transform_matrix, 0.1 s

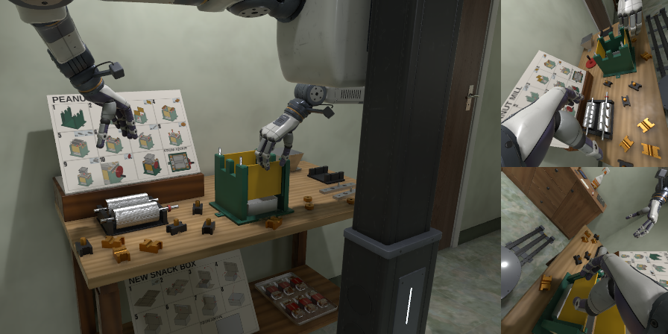R 305 -10 956, 16 2 -99, -4 100 2, 43, tips 15 18 124, 24 76 125, 6 75 125, -10 40 66, -21 40 59. L 409 390 1048, 0 0 -100, -57 82 0, 96, tips 15 12 123, 21 -106 124, 4 -106 125, -13 -107 122, -28 -104 102. Base. Camera -586 644 1261, 81 -52 -28, -54 -84 1
right matrix: -0.987 -0.036 0.159 0.305 -0.033 0.999 0.023 -0.010 -0.160 0.017 -0.987 0.956; gripper: 0.043; thumb: 0.015 0.018 0.124; index: 0.024 0.076 0.125; middle: 0.006 0.075 0.125; ring: -0.010 0.040 0.066; little: -0.021 0.040 0.059
left matrix: -0.821 -0.570 0.002 0.409 -0.570 0.821 0.004 0.390 -0.004 0.002 -1.000 1.048; gripper: 0.096; thumb: 0.015 0.012 0.123; index: 0.021 -0.106 0.124; middle: 0.004 -0.106 0.125; ring: -0.013 -0.107 0.122; little: -0.028 -0.104 0.102
base: 0.000 0.000 0.000

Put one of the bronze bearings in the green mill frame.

right matrix: -0.969 0.164 0.184 0.299 0.163 0.986 -0.017 -0.008 -0.184 0.014 -0.983 0.942; middle: 0.006 0.076 0.125
left matrix: -0.821 -0.570 0.003 0.408 -0.570 0.822 0.004 0.390 -0.005 0.002 -1.000 1.048
